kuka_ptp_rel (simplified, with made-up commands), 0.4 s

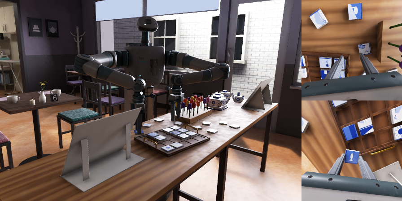R joints 90 40 -108 103 -94 72 -19, 592 -220 807, -1 0 -100, 99 -13 -1, 51. L joints 81 29 -100 125 74 -83 -50, 452 85 805, 1 0 -100, -54 84 -1, 61. Torso joints 667. Base. Camera 1804 -591 1276, -91 33 -23, 34 94 1

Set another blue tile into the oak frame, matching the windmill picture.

R: PTP_REL {A1 -1.01, A2 -2.66, A3 -0.79, A4 -2.44, A5 -0.48, A6 -1.45, A7 -16.30}
R: GRIP(42.2)
L: PTP_REL {A1 -2.33, A2 3.45, A3 -1.87, A4 3.86, A5 -4.05, A6 0.39, A7 2.64}
